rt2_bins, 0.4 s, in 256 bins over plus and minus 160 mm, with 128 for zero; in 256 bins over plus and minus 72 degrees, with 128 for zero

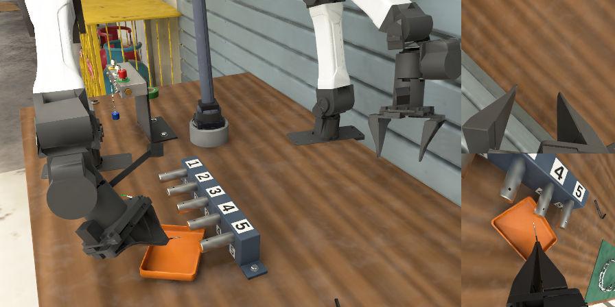R 415 -168 852, 21 49 -85, 60 62 51, 1. L 344 305 901, 34 -9 -94, -73 -65 -20, 75. Camera 944 -196 1308, -84 22 -50, 26 97 0

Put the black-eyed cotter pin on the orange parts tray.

0 130 129 128 129 127 128 255 128 128 128 128 128 128 0
